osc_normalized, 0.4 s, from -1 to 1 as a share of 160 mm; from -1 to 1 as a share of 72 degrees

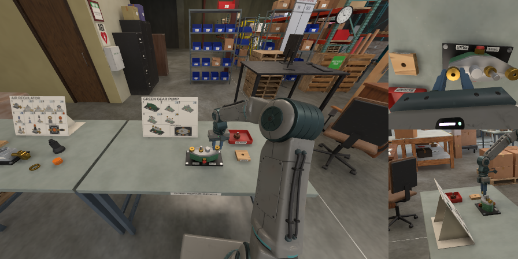R 574 80 100, 0 -2 -100, -22 98 -2, 30. Camera 10 159 649, 80 8 -60, 10 -99 0

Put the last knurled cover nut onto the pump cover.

[-0.001, 0.002, -0.050, 0.000, 0.000, 0.000, 0.63]
